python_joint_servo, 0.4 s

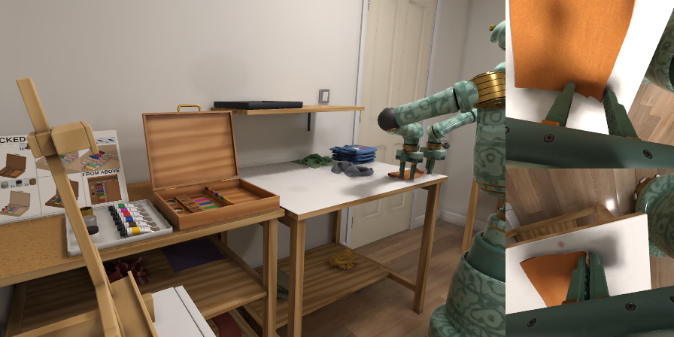R joints 82 31 -107 102 91 -81 9, 439 -127 14, 6 0 -100, -100 -2 -6, 3. L joints 76 25 -98 100 95 -93 18, 420 78 22, 1 0 -100, -100 -2 -1, 40. Torso joints 333. Base. Camera -474 1419 397, 85 -47 -23, -49 -87 0
right.servo_j([1.437, 0.541, -1.863, 1.772, 1.597, -1.419, 0.161])
right.gripper.move(0.003)
left.servo_j([1.332, 0.434, -1.712, 1.751, 1.653, -1.617, 0.323])
left.gripper.move(0.040)
torso.move(0.333)
base.move(0.000, 0.000, 0.000)

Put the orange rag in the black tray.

right.servo_j([1.433, 0.539, -1.864, 1.763, 1.593, -1.416, 0.156])
right.gripper.move(0.005)
left.servo_j([1.313, 0.424, -1.713, 1.726, 1.633, -1.602, 0.307])
left.gripper.move(0.041)
